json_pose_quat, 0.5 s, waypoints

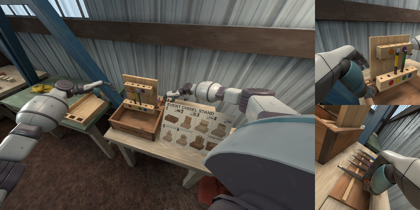R 712 -531 38, 20 15 -97, 74 62 25, 7, tips 21 44 153, 30 71 155, 6 72 154. L 810 -78 259, -30 -56 -77, -53 77 -36, 69, tips 21 -13 153, 30 -102 154, 6 -103 154. Base. Head -32 44. Camera 122 -44 734, 61 -38 -69, -53 -85 0
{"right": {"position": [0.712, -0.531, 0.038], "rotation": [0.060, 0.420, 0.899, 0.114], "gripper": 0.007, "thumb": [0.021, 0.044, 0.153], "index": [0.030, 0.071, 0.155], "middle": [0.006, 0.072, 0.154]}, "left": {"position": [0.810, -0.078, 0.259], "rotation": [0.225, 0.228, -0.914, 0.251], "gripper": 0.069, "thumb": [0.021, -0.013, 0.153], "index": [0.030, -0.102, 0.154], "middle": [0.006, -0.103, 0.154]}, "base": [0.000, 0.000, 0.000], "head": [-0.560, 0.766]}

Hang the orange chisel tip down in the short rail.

{"right": {"position": [0.711, -0.532, 0.135], "rotation": [0.074, 0.412, 0.902, 0.103], "gripper": 0.000, "thumb": [0.023, 0.052, 0.151], "index": [0.029, 0.063, 0.153], "middle": [0.006, 0.069, 0.153]}, "left": {"position": [0.810, -0.077, 0.259]}}
